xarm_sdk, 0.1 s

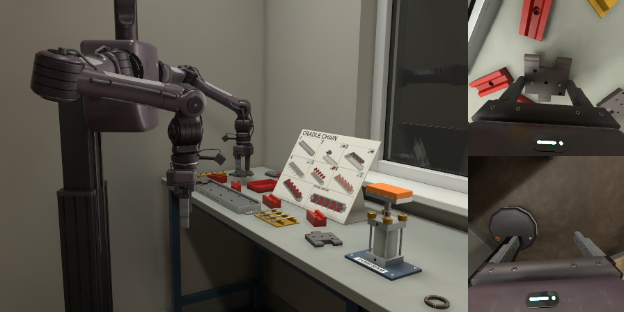R 283 -368 139, -1 0 -100, 7 -100 0, 110. L 414 545 59, 0 0 -100, 42 91 0, 84. Base. Camera 434 -1412 471, -3 98 -17, 100 3 0
right.set_servo_cartesian([283.2, -368.3, 138.5, 179.9, 0.4, 4.1])
right.set_gripper_position(850)
left.set_servo_cartesian([414.4, 545.5, 59.2, 180.0, 0.0, 155.2])
left.set_gripper_position(646)
base.move(0.0, 0.0, 0.0)

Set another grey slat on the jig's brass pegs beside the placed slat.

right.set_servo_cartesian([283.3, -368.5, 138.4, 180.0, 0.5, 4.1])
left.set_servo_cartesian([396.9, 523.4, 77.3, 180.0, 0.0, 150.7])
left.set_gripper_position(569)
